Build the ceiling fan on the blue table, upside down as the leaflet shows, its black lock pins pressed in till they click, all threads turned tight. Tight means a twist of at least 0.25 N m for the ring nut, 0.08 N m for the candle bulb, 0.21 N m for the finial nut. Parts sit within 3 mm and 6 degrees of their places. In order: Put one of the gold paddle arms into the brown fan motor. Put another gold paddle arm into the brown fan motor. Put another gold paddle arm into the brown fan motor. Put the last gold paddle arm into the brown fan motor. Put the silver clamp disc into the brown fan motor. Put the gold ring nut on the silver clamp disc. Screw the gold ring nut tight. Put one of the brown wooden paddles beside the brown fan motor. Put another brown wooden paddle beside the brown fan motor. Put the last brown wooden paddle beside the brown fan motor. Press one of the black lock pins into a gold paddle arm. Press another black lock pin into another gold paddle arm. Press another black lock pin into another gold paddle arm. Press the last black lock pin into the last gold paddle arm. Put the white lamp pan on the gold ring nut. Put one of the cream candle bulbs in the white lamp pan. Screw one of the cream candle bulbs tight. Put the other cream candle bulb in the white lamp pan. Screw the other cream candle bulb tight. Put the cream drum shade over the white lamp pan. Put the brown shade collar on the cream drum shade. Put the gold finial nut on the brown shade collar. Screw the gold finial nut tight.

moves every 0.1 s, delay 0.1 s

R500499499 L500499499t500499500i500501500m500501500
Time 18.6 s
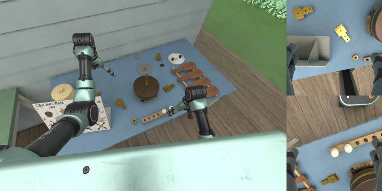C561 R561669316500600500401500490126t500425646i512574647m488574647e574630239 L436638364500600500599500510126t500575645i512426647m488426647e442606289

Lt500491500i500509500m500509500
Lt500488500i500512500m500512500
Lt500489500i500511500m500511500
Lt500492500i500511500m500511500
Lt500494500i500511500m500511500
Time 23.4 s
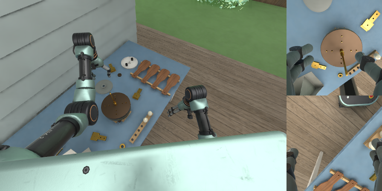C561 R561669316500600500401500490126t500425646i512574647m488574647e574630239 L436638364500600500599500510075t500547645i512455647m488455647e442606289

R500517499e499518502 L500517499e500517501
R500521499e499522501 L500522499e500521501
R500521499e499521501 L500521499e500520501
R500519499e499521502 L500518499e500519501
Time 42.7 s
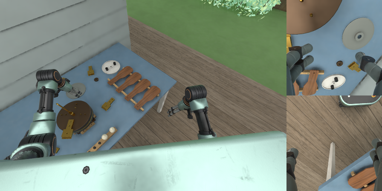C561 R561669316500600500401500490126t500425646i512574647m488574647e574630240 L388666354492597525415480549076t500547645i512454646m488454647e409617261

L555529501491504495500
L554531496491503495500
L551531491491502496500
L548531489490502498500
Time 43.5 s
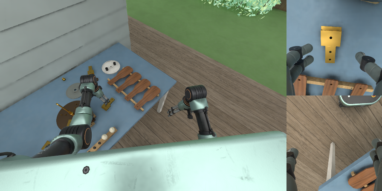C561 R561669316500600500401500490126t500425646i512574647m488574647e574630239 L426689349500600500418500557076t500547645i512454646m488454647e435621270

hold
hold
hold
hold
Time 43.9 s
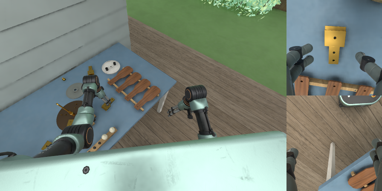C561 R561669316500600500401500490126t500425646i512574647m488574647e574630240 L427690348500600500418500557076t500547645i512454646m488454647e436621270

L499500499
L498500499
hold
hold
hold
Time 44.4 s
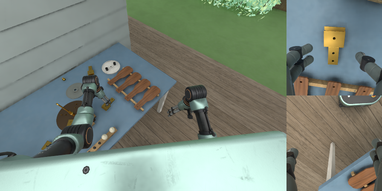C561 R561669316500600500401500490126t500425646i512574647m488574647e574630240 L427690348500600500418500557076t500547645i512454646m488454647e436621270

L500513499
L500527499
L501536500500500501500
L501537500
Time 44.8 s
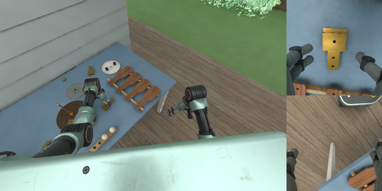C561 R561669316500600500401500490126t500425646i512574647m488574647e574630240 L427700349500600500418500557076t500547645i512454646m488454647e436619273

L500530499
L499517499
L500508498
hold
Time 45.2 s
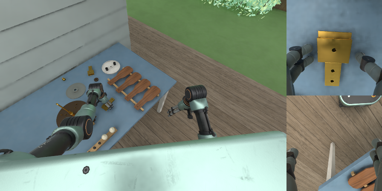C561 R561669316500600500401500490126t500425646i512574647m488574647e574630239 L427710348500600499418500557076t500547645i512454646m488454646e436616278

L500499499
hold
hold
Lt500495500i500504500m500504500
Lt500487500i500512500m500512500
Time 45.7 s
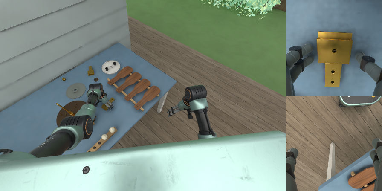C561 R561669316500600500401500490126t500425646i512574647m488574647e574630240 L427710348500600500418500557076t500547645i512454646m488454646e435616278

Li500512500m500512500
Lt500494500i500506500m500507500
Lt500492499i500507499m500506499
Lt500479495i500516497m500516497
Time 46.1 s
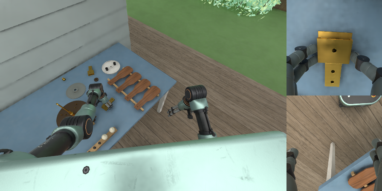C561 R561669316500600500401500490126t500425646i512574647m488574647e574630240 L427710349500600500418500557055t500536645i512464647m488464646e435616278

Lt500467489i500525494m500525494
Lt500467488i500526493m500526494
Lt500467488i500528493m500527493
Lt500469490i500527494m500526494
Lt500471490i500526494m500525494
Lt500472491i500525494m500524495
Li500524494m500523495
Lt500473492i500523495
L500497499
L500493499t500474492m500522495
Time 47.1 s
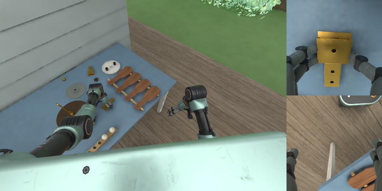C561 R561669316500600500401500490126t500425646i512574647m488574647e574630240 L427710348500600500418500557052t500534645i512465646m488465646e436616278

L500487499
R500499499 L500481499
L500474499500498500500
L499468500500495499500
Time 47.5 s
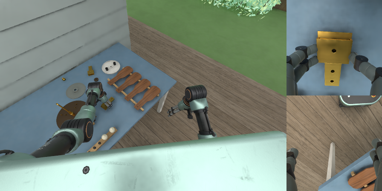C561 R561669316500600500401500490126t500425646i512574647m488574647e574630239 L427704348500600500418500557052t500534645i512465646m488465646e436619273

L497468502500486499500
L495469504499477499500
L495473506499470499500
L493474507499464499500
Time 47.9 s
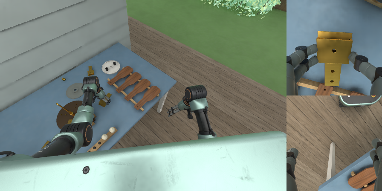C561 R561669316500600500401500490126t500425646i512574647m488574647e574630240 L425690350501600499406501534052t500534645i512465646m488465646e434619273

L491477507500462498500
L489479507501462499500
L487482507501462499500
L486484506501462499500
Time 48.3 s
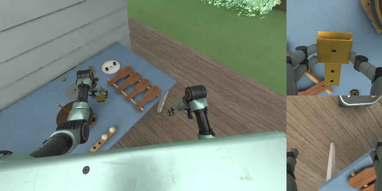C561 R561669316500600500401500490126t500425646i512574647m488574647e574630239 L421681353503600501402503478052t500534645i512465646m488465646e431617274

L484485505502462500500
L484487503502463500500
L483488501501462499500
L483488500500462499500
